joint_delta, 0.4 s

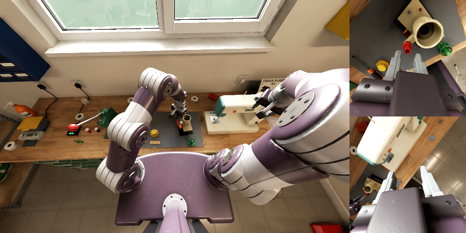R joints 42 -13 12 122 0 38 0, 306 -410 447, 27 -24 -93, -68 -74 -1, 56. L joints -32 44 13 93 0 31 -15, 427 -38 187, 0 0 -100, -73 -69 0, 30. Torso joints 890. Base. Camera 10 -3 890, 52 -1 -86, -2 -100 0

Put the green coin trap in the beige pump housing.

R501499500501501500498500 L448429556600506318525505 B500500500
